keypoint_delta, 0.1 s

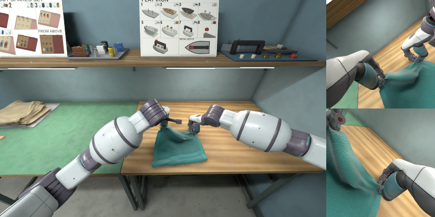R 196 604 543, 1 100 -3, -26 3 96, 4, tips 22 49 150, 30 72 153, 6 75 153. L 5 495 498, 2 99 14, -14 14 -98, 0, tips 22 -47 154, 31 -64 155, 6 -63 155. Base. Head 0 37. Camera 1403, 0 60 80, 100 0 0

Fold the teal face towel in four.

R500502499500500505502500496t502512496i499489497m500494499 L500500500t502475490i499515493m501509495 B500500500
